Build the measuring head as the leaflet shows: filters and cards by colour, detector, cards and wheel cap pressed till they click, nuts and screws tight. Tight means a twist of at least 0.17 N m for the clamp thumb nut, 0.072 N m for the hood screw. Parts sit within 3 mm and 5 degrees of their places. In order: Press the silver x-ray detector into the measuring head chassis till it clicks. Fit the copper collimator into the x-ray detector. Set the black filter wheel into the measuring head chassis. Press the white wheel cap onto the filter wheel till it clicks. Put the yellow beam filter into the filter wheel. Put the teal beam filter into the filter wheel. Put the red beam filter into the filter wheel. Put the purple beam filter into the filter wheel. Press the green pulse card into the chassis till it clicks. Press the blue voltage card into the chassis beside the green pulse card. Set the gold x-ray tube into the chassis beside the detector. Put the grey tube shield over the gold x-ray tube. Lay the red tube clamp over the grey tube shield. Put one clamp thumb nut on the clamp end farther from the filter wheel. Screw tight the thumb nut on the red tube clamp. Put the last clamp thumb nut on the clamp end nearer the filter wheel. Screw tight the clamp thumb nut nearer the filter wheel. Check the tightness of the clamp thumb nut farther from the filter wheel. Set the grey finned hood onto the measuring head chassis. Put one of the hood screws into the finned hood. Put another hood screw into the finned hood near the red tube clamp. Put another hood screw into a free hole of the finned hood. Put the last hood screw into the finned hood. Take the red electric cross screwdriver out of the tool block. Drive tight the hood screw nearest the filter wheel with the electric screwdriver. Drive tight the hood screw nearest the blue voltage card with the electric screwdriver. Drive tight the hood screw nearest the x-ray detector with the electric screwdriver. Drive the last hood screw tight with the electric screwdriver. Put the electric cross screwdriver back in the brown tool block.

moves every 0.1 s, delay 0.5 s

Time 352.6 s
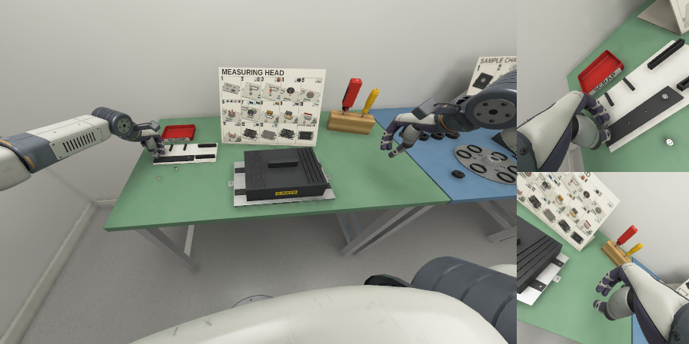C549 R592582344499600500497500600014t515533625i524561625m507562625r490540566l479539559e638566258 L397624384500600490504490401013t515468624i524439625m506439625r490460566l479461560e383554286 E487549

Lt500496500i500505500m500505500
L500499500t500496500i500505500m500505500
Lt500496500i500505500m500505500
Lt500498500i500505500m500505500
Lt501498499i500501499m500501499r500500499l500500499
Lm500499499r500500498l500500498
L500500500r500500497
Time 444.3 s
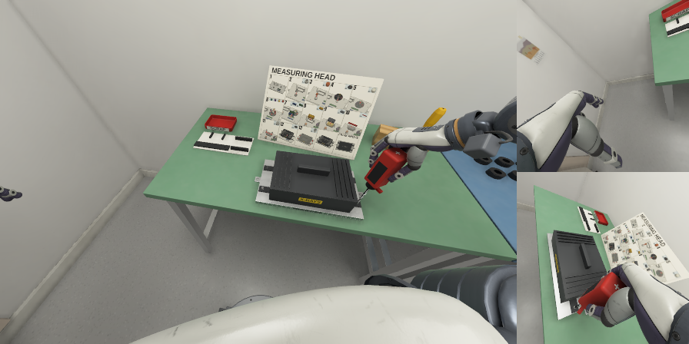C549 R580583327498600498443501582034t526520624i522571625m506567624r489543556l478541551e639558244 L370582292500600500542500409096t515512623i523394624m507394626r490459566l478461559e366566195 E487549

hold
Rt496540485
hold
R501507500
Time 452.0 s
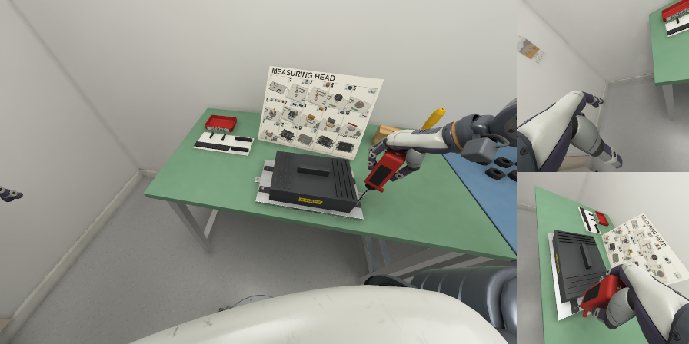C549 R580584327498600498442500582036t512520624i524569625m507572625r489543556l478541551e639559243 L370583292500600500542500409096t515512623i523394624m507394626r490459566l478461559e367566195 E487549

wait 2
R501504501499497500500
R501501501499491500500t517543483m497476491
R500500501500489500500
R500499500500488500500
R499499500500489500500
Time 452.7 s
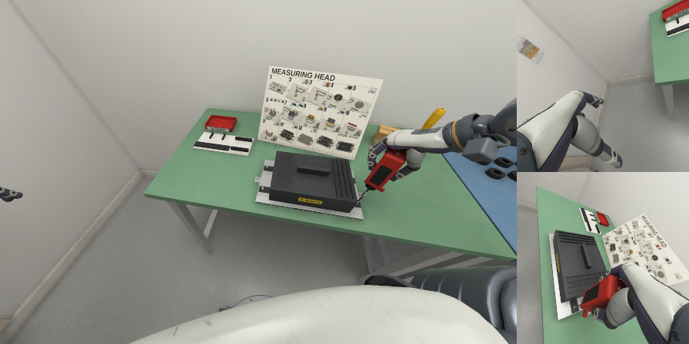C549 R580584327498600498442500581036t514519624i525569625m508572625r489543556l478541551e639559243 L370583292500600500542500409096t515512623i523394624m507394626r490459566l478461559e366566195 E487549

R499499500500490500500t511542483i497479493m498479492
R499498499500490500500
R499498499500490500500m499482492
R499497500500492500500m501484493e501503506
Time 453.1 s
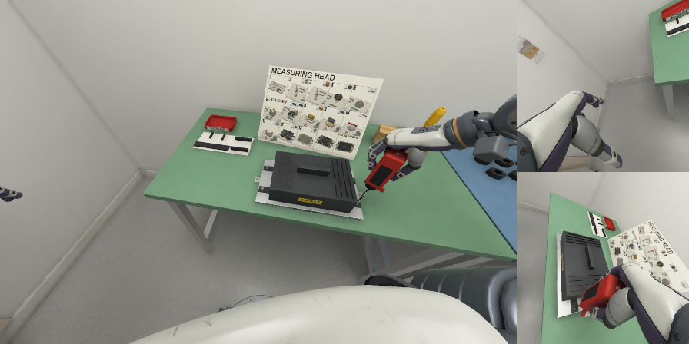C549 R580584327498600497430501571036t519519624i524570625m507570625r489543556l478541551e639558246 L370582292500600500542500409096t515512623i523394624m507394626r490459566l478461559e366566195 E487549

R499496499500494500500
R499493499500498500500
R499489499500503500500
R499488499500508500500t501541484
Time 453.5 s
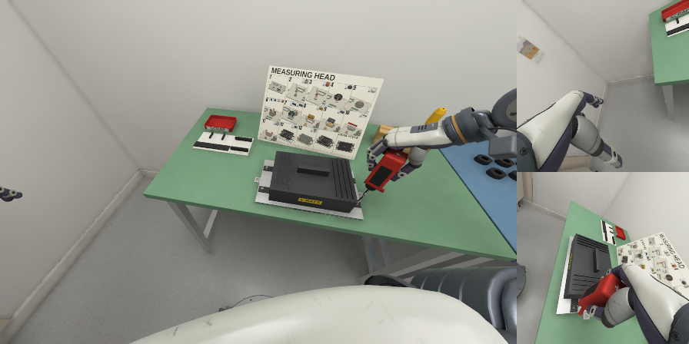C549 R580584327499600497418501558034t525519624i523570625m504567625r489543556l478541551e639558248 L370582292500600499542500409096t515512623i523394624m507394626r490459566l478461559e366566195 E487549

R500488499500512500500t492540485m500483492
R500487499500516500500
R500487499500519500500
R500497498499518499500
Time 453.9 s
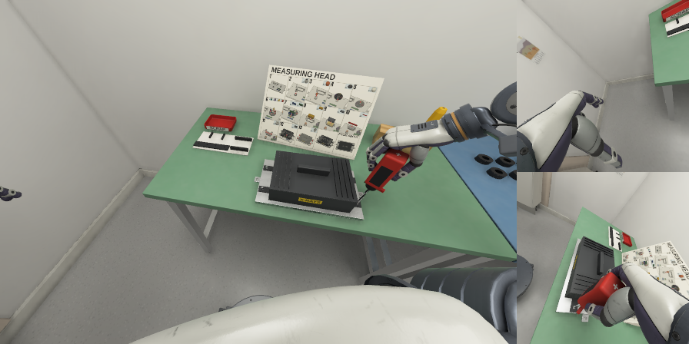C549 R579583327499600497414500551034t529520624i523571626m505567625r489543556l478541551e639558249 L370582292500600499542500409096t515512623i523394624m507394626r490459566l478461559e366566194 E487549

R501501500499517499500
R501500500500513500500
R500499499500509500500
R500499499
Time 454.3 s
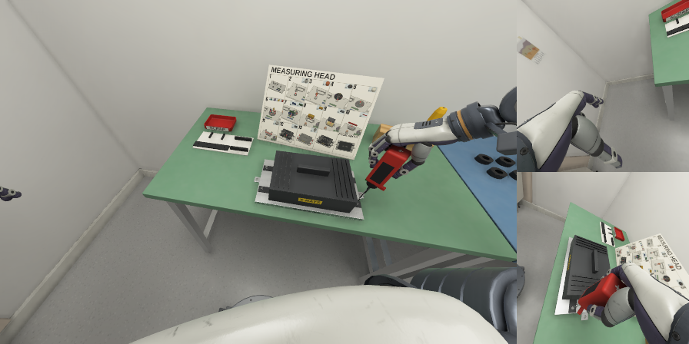C549 R580580327498600498425500566035t523520624i523571626m505568625r489543556l478541551e639558247 L370582292500600500542500409096t515512623i523394624m507394626r490459566l478461559e366566195 E487549

hold
hold
hold
R501502499e500505499
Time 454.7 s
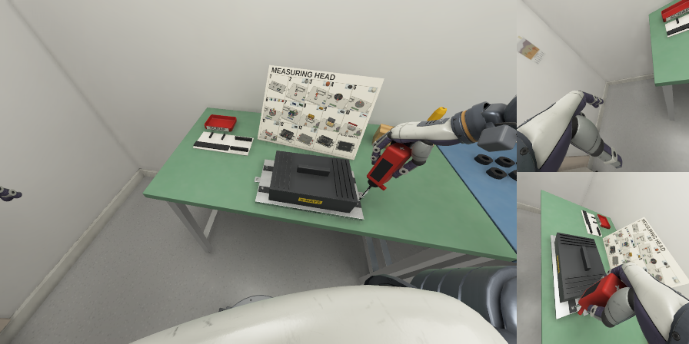C549 R580580327498600498442500581035t523520624i523571626m505568625r489543556l478541551e638558244 L370582292500600499542500409096t515512623i523394624m507394626r490459566l478461559e366566195 E487549

R501505499
R501506500
R501505500t499541484
R501504500
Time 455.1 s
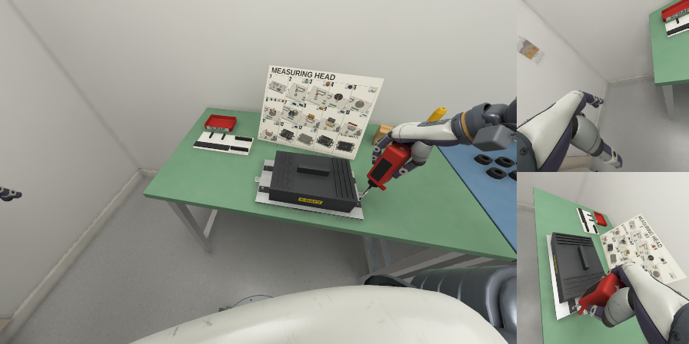C549 R580580327498600498444501583035t523520624i523571626m505568625r489543556l478541551e639557244 L370582292500600500542500409096t515512623i523394624m507394626r490459566l478461559e366566195 E487549

R500502500
R500502500
R500504500
R501505500
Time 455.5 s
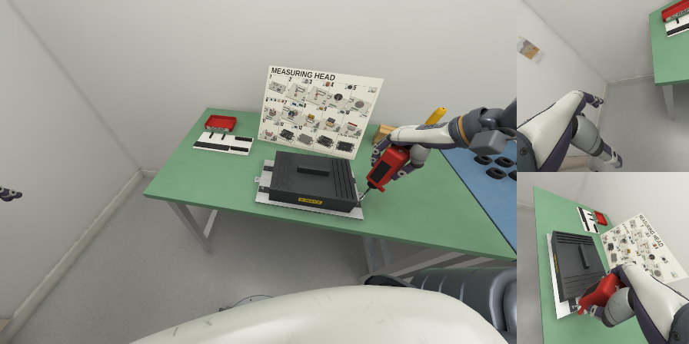C549 R581582327498600498443501582035t523520624i523571626m505568625r489543556l478541551e638559243 L370582292500600500542500409096t515512623i523394624m507394626r490459566l478461559e366566195 E487549

R501506500
R500507500
R500507499
hold
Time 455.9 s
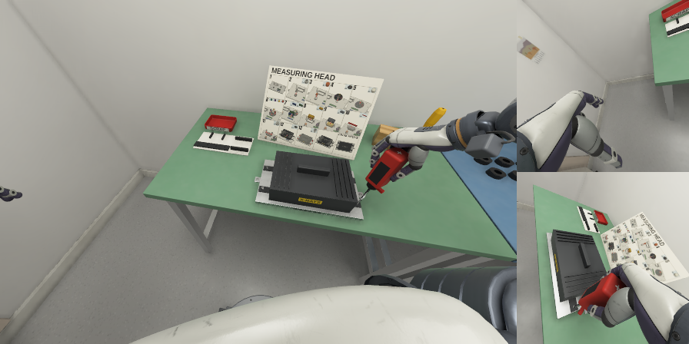C549 R581583327498600498443501582035t523520624i523571626m505568625r489543556l478541551e639559243 L370582292500600500542500409096t515512623i523394624m507394626r490459566l478461559e366566195 E487549

R501507500
hold
Rt502541484
hold
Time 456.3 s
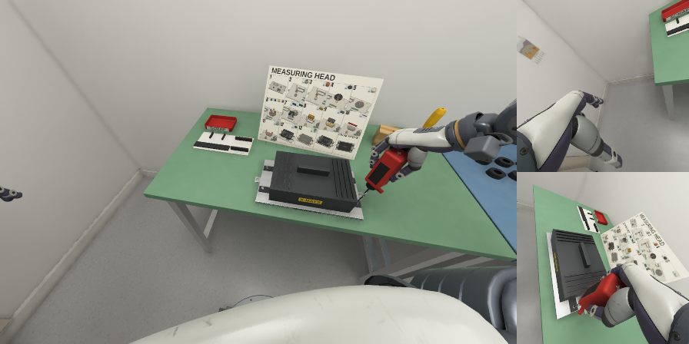C549 R581584328498600498443500582035t523520624i523571625m505568625r489543556l478541551e639559243 L370582292500600500542500409096t515512623i523394624m507394626r490459566l478461559e366566195 E487549

Rt509541484i498480494m500479492
Rt513542483
hold
Rt516543483i496482494m497477491
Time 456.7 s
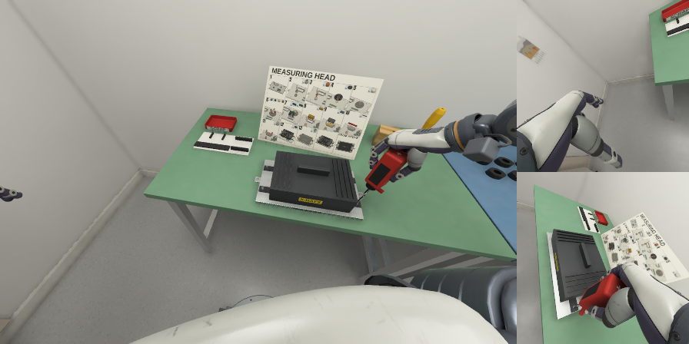C549 R581584327498600499443500582035t518520624i523570625m505570625r489543556l478541551e639559243 L370582292500600500542500409096t515512623i523394624m507394626r490459566l478461559e366566195 E487549

hold
Rt517543482
hold
R502506501500502499500
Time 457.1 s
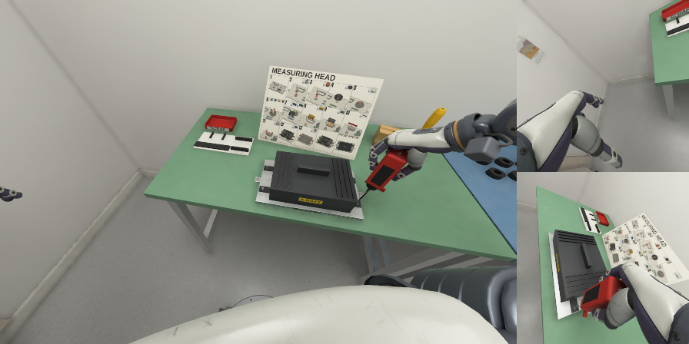C549 R581584327498600498442500581036t513519624i525568625m508571625r489543556l478541551e639559243 L370582292500600500542500409096t515512623i523394624m507394626r490459566l478461559e366566195 E487549

R502504501500498499500
R501501501500492500500
R501500501500489500500
R501499501500489499500
R500499501500490499500t513543483i497480494m499480492
R499498500500490500500
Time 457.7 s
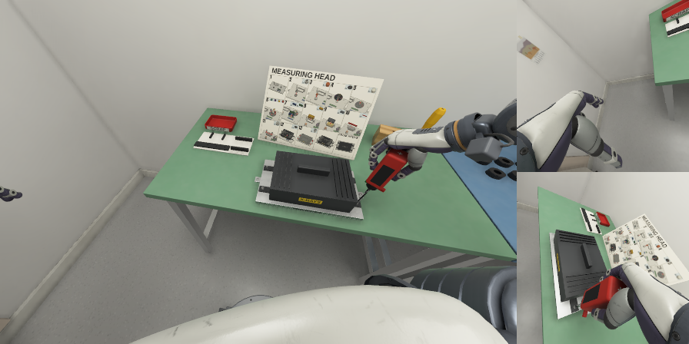C549 R581584327498600498440500580036t514519624i524568625m506571625r489543556l478541551e639559244 L370582292500600500542500409096t515512623i523394624m507394626r490459566l478461559e366566195 E487549

R499498500500490500500
R499498500500491500500
R499497500500493499500t507542483m501483493
R499496499500495499500
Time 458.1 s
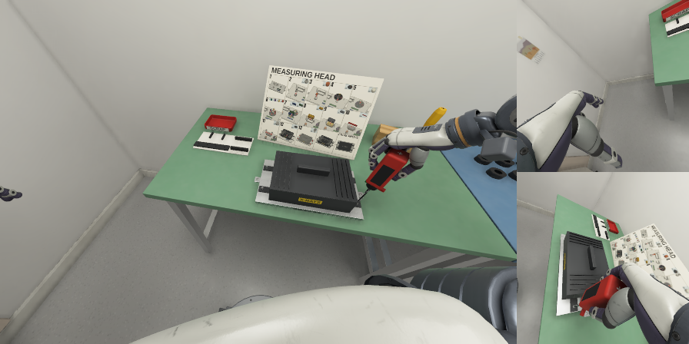C549 R581584327499600498425500566035t522519624i523569625m505569625r489543556l478541551e639558246 L370582292500600500542500409096t515512623i523394624m507394626r490459566l478461559e366566195 E487549

R499493499
R499489499500503500500t503540484i499478493
R499488499500508500500
R499488499500513500500t493540485i500478493m501483492
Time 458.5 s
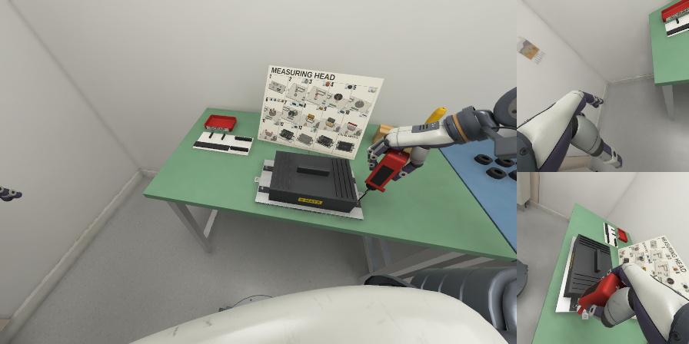C549 R580584328499600498415500553034t527520624i521571625m504567625r489543556l478541551e639558249 L370582292500600499542500409096t515512623i523394624m507394626r490459566l478461559e366566195 E487549

R500487499500517500500e500502494
R500487498500519500500e499504496
R500496498499518499500e500502494
R501501500499516500500
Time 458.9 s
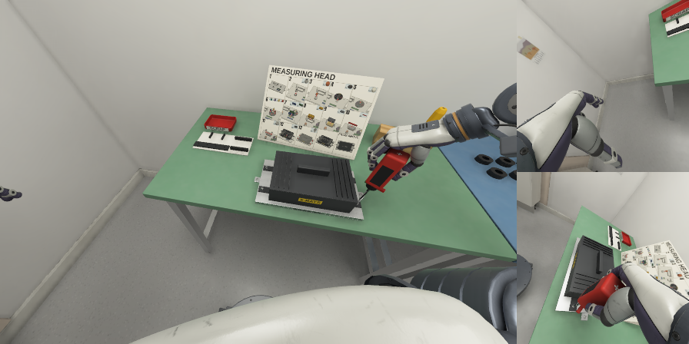C549 R580583327499600498416500555034t527520624i522571626m505568625r489543556l478541551e638558248 L370582292500600499542500409096t515512623i523394624m507394626r490459566l478461559e366566194 E487549

R502501500499512500500
R501499499500508500500
R500498499500505500500
R499499499
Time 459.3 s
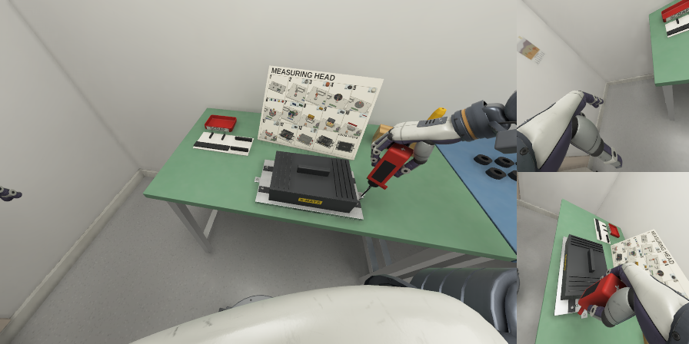C549 R581580328499600499433500574035t523520625i524571626m506569625r489543556l478541551e639559246 L370582292500600500542500409096t515512623i523394624m507394626r490459566l478461559e366566195 E487549

hold
hold
R500503500500499500500
R499506501500499499500t500541484m499481492
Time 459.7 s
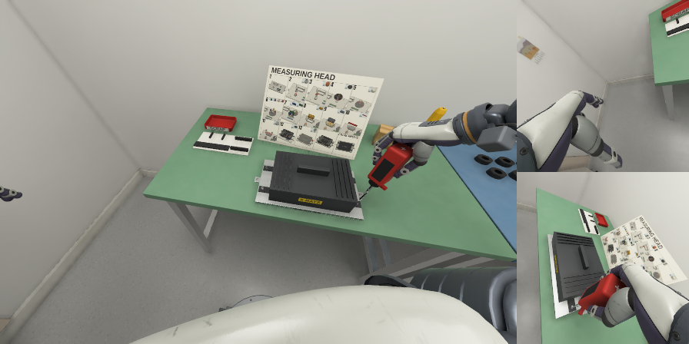C549 R581580327498600499443500582035t522520625i524571626m506569625r489543556l478541551e638558244 L370582292500600500542500409096t515512623i523394624m507394626r490459566l478461559e366566195 E487549

R499506501
R499504501
R499503500
R500502499
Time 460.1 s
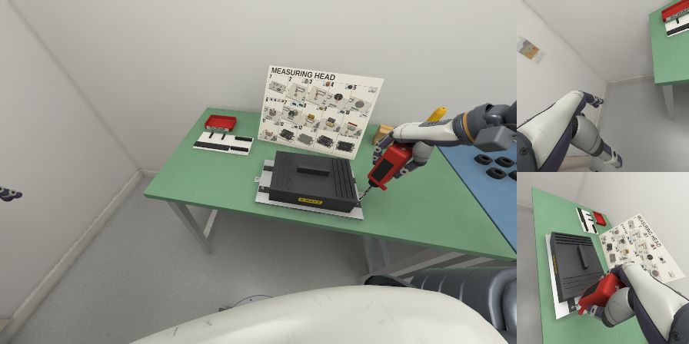C549 R581580327498600498444500583035t522520625i524571626m506569625r489543556l478541551e638558244 L370582292500600500542500409096t515512623i523394624m507394626r490459566l478461559e366566195 E487549

R500502499
R500502500
R500503500
R500505500
